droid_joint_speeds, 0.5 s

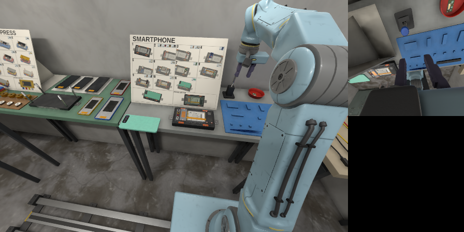R joints 2 21 3 70 -36 108 -34, 569 -6 154, 0 -1 -100, 0 -100 1, 35. Torso joints 258. Base. Head 8 46. Camera 19 196 426, 69 10 -72, 14 -99 0

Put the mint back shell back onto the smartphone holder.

[-0.11, -0.68, 0.15, 0.99, 0.25, -0.66, 0.02, 0.51, 0.000, 0.000, 0.000, 0.000, 0.00, 0.00]
